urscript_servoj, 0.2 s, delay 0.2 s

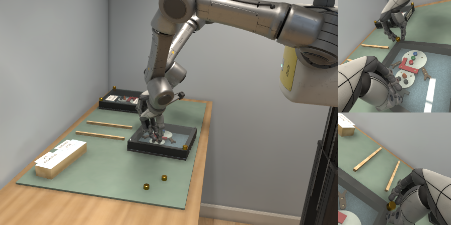R joints 83 54 -113 98 -143 43 -80, 625 -249 70, 0 0 -100, 100 -6 0, 22, tips 15 31 134, 26 69 136, 6 70 135, -11 44 72. L joints 105 13 -135 87 -135 3 -74, 543 -49 71, -24 -4 -97, -71 69 15, 5, tips 17 -40 135, 26 -61 135, 7 -61 135, -11 -43 71. Torso joints 813. Base. Camera 353 1172 635, 12 -93 -35, -99 -15 6
servoj([1.4473, 0.9465, -1.9695, 1.7150, -2.4915, 0.7512, -1.3920]) # right
rq_move(200) # right
set_thumb([0.015, 0.031, 0.134]) # right
set_index([0.026, 0.069, 0.136]) # right
set_middle([0.006, 0.070, 0.135]) # right
set_ring([-0.011, 0.044, 0.072]) # right
servoj([1.8391, 0.2346, -2.3547, 1.5191, -2.3548, 0.0512, -1.2996]) # left
rq_move(242) # left
set_thumb([0.017, -0.040, 0.135]) # left
set_index([0.026, -0.061, 0.135]) # left
set_middle([0.007, -0.061, 0.135]) # left
set_ring([-0.011, -0.043, 0.071]) # left
set_torso([0.813])
set_base([0.000, 0.000, 0.0000])

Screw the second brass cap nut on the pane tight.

servoj([1.4307, 0.9255, -1.9362, 1.7080, -2.4583, 0.8614, -1.3065]) # right
rq_move(238) # right
set_thumb([0.017, 0.038, 0.134]) # right
set_index([0.026, 0.059, 0.136]) # right
set_middle([0.006, 0.061, 0.135]) # right
servoj([1.8274, 0.2273, -2.3591, 1.5046, -2.3570, 0.0409, -1.2977]) # left
rq_move(212) # left
set_index([0.026, -0.062, 0.135]) # left
set_middle([0.009, -0.084, 0.143]) # left
set_ring([-0.011, -0.043, 0.072]) # left
set_base([0.000, 0.000, 0.0004])
